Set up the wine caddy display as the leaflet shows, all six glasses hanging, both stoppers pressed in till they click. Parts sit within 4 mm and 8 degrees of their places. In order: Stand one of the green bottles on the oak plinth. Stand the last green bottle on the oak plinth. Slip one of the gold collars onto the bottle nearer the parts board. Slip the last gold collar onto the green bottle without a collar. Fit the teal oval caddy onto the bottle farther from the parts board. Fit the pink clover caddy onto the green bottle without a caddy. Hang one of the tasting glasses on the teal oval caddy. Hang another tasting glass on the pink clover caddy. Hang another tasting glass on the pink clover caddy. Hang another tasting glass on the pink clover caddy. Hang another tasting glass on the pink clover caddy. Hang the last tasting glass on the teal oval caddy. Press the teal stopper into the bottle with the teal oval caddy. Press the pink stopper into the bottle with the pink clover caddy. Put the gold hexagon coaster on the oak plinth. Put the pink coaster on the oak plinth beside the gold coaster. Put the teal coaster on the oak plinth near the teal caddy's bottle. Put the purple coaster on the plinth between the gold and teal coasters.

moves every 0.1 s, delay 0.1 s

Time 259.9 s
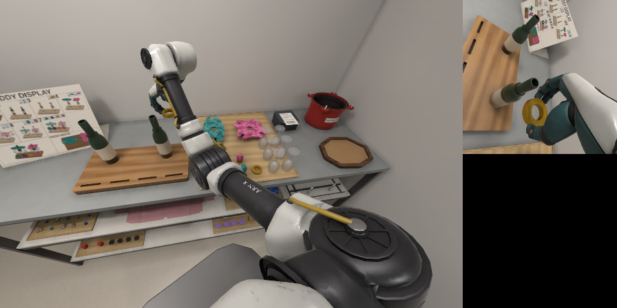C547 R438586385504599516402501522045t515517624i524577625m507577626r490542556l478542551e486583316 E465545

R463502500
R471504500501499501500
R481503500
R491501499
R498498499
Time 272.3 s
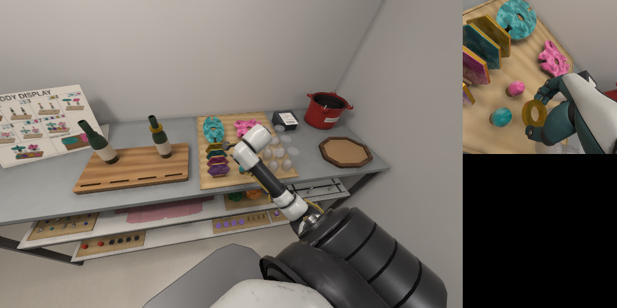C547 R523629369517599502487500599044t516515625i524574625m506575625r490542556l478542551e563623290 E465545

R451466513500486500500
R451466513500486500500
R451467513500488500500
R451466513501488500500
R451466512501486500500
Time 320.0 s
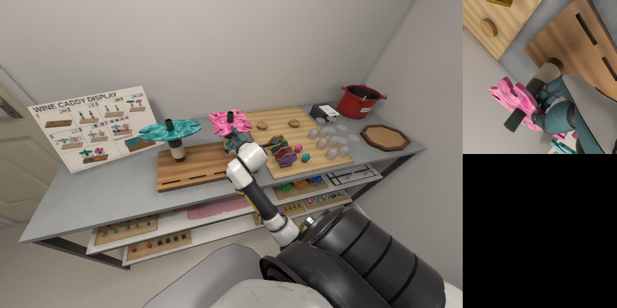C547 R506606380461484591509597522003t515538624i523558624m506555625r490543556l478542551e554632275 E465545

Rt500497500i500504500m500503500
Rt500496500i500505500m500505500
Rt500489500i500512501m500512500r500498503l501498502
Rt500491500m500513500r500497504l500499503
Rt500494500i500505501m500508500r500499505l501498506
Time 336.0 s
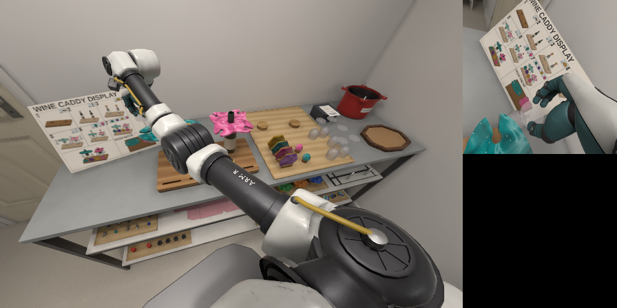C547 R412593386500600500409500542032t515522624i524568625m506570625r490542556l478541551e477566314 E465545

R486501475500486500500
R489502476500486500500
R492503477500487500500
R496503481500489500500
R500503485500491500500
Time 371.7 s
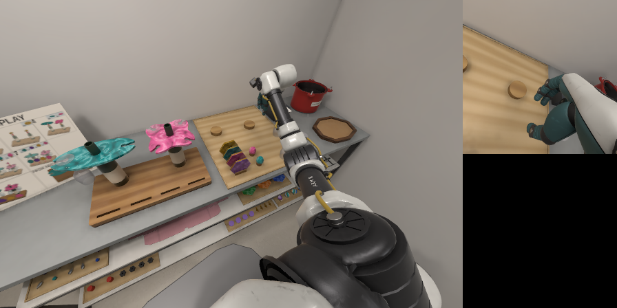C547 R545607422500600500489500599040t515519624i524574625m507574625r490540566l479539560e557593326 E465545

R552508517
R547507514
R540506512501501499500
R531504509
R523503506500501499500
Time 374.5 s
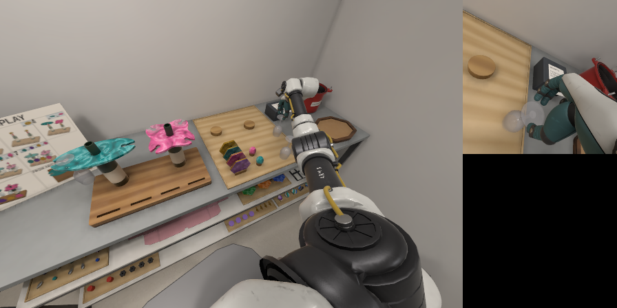C547 R573620432500600500492500600038t515520624i524572625m507573625r490540566l479539560e560582330 E465545

Ri500495500m500495500
Rt500505500i500496500m500495500
Rt500503499i499499500m500498499
Rt501508498i499497499m500496498r500500498l500500498
Rt501511498i499496499m499495498r500500497
Rl500500497
Rr500500497
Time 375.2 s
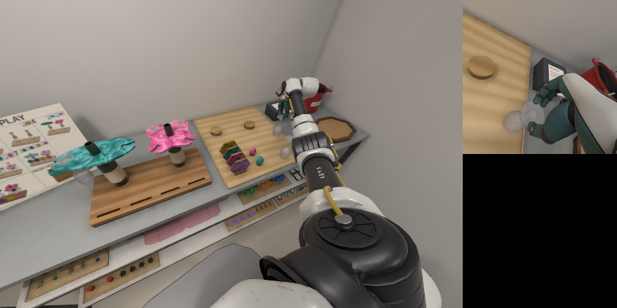C547 R573620432500600500492500600032t514522624i524567625m506570626r490540564l479539558e560582330 E465545

Rr500500497l501501498
Rr500500497l501501498
hold
Rr500500497l500500498
R499498498
R498492497r500501497l500500498
R494485496
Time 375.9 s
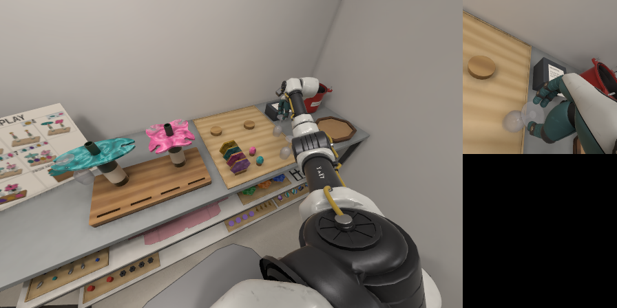C547 R573620432500600500492500600032t515522625i524567625m506570626r490540559l479540553e560582330 E465545

R483478492
R471476487r499501499l500501499
R459477483
R450480480
R445485479r500502499l500501499
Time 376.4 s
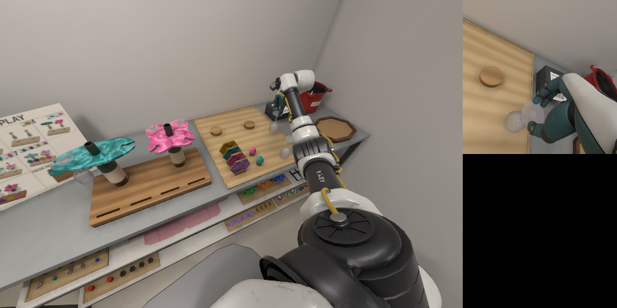C547 R562611429500600500492500600032t515522625i524567626m506570626r490541557l478541552e562586327 E465545

R444488479
R444489480
R444490480
R443490479
R444490479
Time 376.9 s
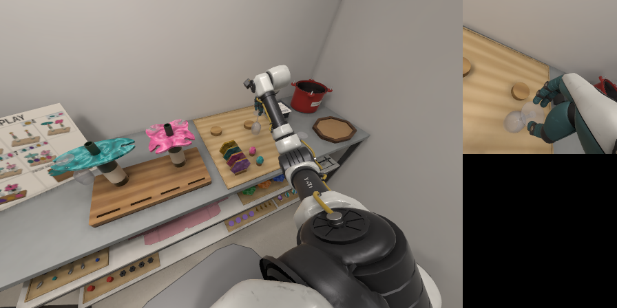C547 R532606418500600500492500600032t515522625i524567626m506570626r490543556l478542551e547597326 E465545

R444490480
R444491480500501500500
R444491480
R445491479
R445491479
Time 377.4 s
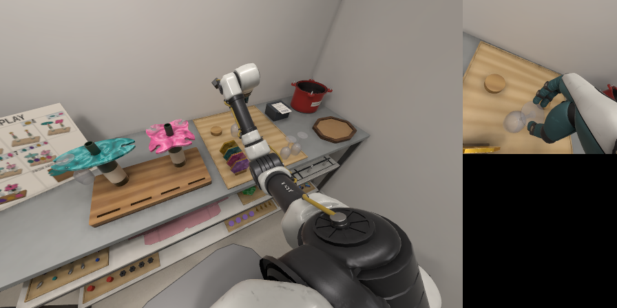C547 R507602410500600501493499600032t515522625i524567626m506570626r490543556l478542551e528601324 E465545

R447492481
R452492483
R459493485
R468494487
R476495490
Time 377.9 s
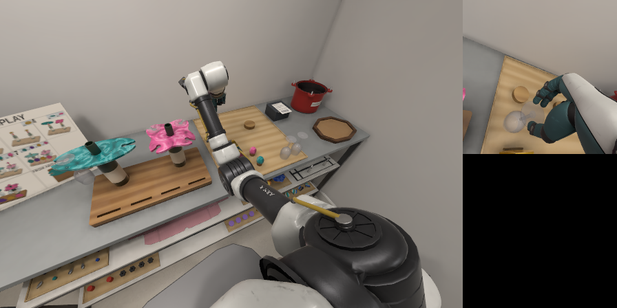C547 R483599402500600500493500600032t515522625i524567626m506570626r490543556l478542551e506600319 E465545

R486496494
hold
hold
hold
hold
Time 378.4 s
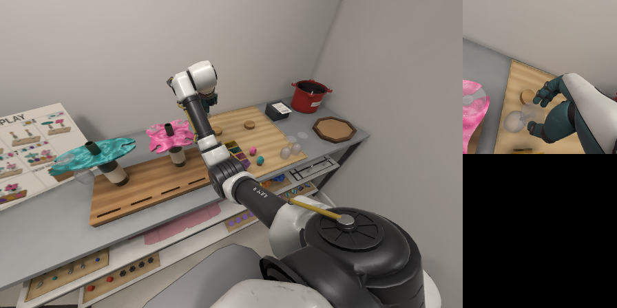C547 R476598400500600500493500600032t515522625i524567626m506570626r490543556l478542551e500598317 E465545

hold
R500498499
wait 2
B496501500
B485505501
B470510502
R501495493 B458515502
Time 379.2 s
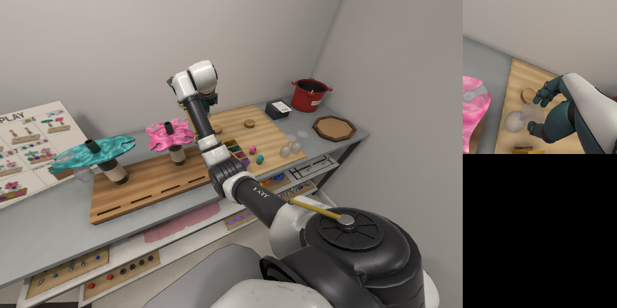C548 R477599399500600500493500600032t515522625i524567626m506570626r490543556l478542551e501598316 E465545

B453517503
B454516503
B463512502
B478507501
hold
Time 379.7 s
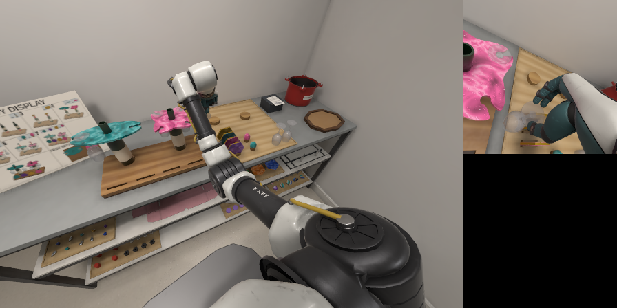C547 R476597401500600501493499600032t515522625i524567626m506570626r490543556l478542551e500599321 E465545

R497503506499500500500
hold
hold
hold
hold
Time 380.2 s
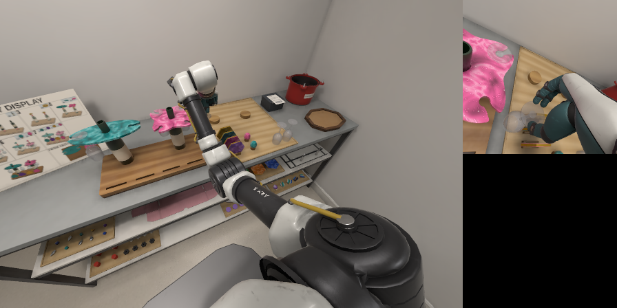C547 R476599400500600500493500600032t515522625i524567626m506570626r490543556l478542551e501598316 E465545

hold
hold
hold
hold
hold
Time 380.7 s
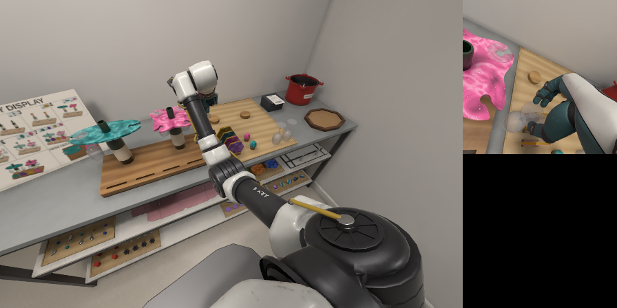C547 R476599400500600500493500600032t515522625i524567626m506570626r490543556l478542551e501598317 E465545

R492496491
R483495485
R476495481
R474496481
R478498484
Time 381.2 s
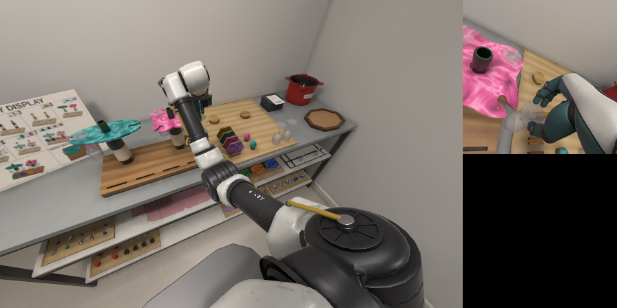C547 R468597394500600500493500600032t515522625i524567626m506570626r490543556l478542551e494598312 E465545

R484499488
R492499493
hold
hold
R496501500
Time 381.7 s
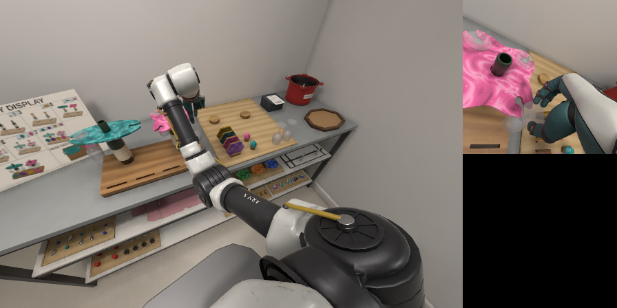C547 R464598391500600500493500600032t515522625i524567626m506570626r490543556l478542551e491598310 E465545

R492503501
R488503502
R488501503
R488500503
R488499503
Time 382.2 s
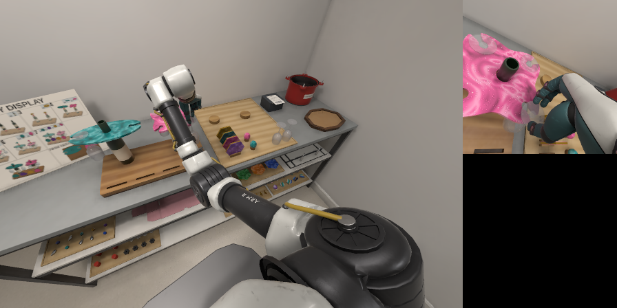C547 R460599393500600500493500600032t515522625i524567626m506570626r490543556l478542551e489597310 E465545

R489501503
R491501503
R495500501
R498499499
hold
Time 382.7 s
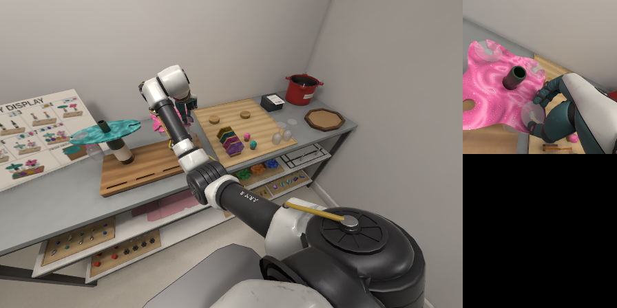C547 R456600395500600500493500600032t515522625i524567626m506570626r490543556l478542551e487594310 E465545

hold
Rt501509498i500496499m500495498r500500501l501499501
Rt501504499i500501499m501499499r500498503l500500502
Rt500499500i500505500m501503500r500499505l501497505
Rt500497500i500507500m500504500r500498505l500498504
Rt500496500r500499504l500499503
Rr500500502l500500502
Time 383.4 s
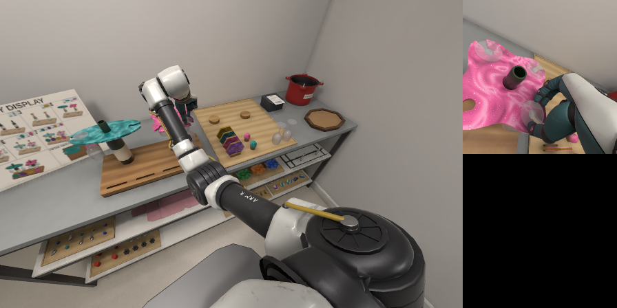C547 R455601395500600500493500600037t515521624i524573625m506574626r490541561l478540555e487594310 E465545

Rt500499500r500500502
Rr500500502l500500502
Rr500500502
Rr500500502l500500502
Rr500500502l501500501
hold
Rl501499501
R500497499
R500490499
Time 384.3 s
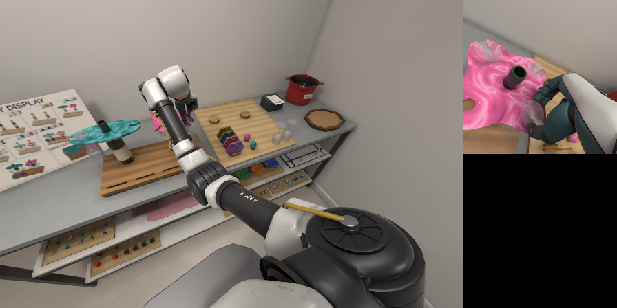C547 R455601395500600500493500600040t515519624i524575625m506574626r490541566l479539560e487594310 E465545

R501484499
R509483500
R519487502
R534492506
R545496509
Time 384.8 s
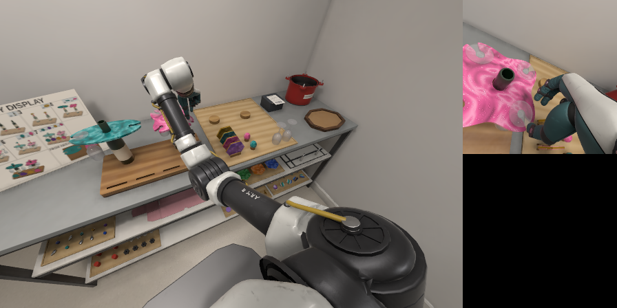C547 R463595396500600500493500600040t515519624i524575625m506574626r490541566l479539560e491594314 E465545

R553499511
R556501512
R557503512
R557503512
R556504511
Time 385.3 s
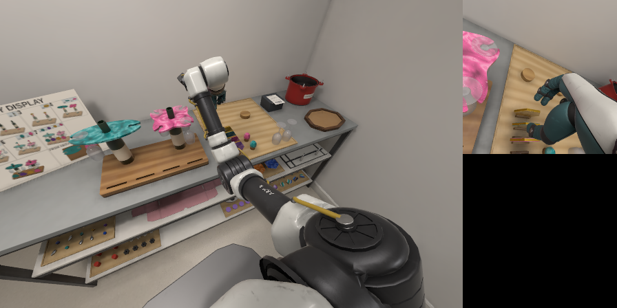C547 R487596402500600500493500600040t515519624i524575625m506574626r490541566l479539560e507599320 E465545

R557504511
R557506512
R557506512
R556506512
R556506511
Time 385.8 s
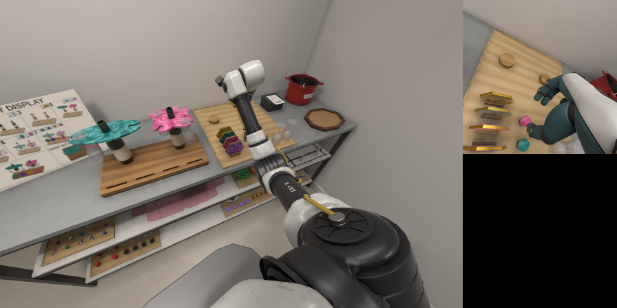C547 R518600409500600500493500600040t515519624i524575625m506574626r490541566l479539560e540600324 E465545

R556507511
R556508511
R556508511
R557508511
R556508511
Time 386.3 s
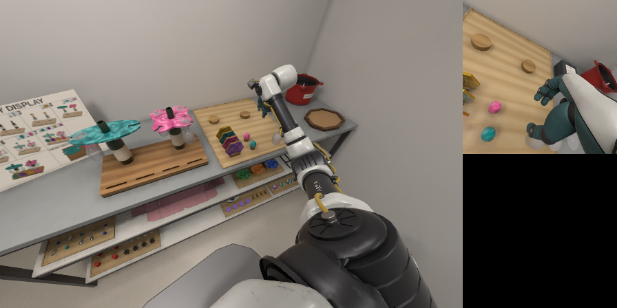C547 R543605414500600500493500600040t515519624i524575625m506574626r490541566l479539560e563595322 E465545

R556508511
R555508511
R553507510
R547507508
R540506507
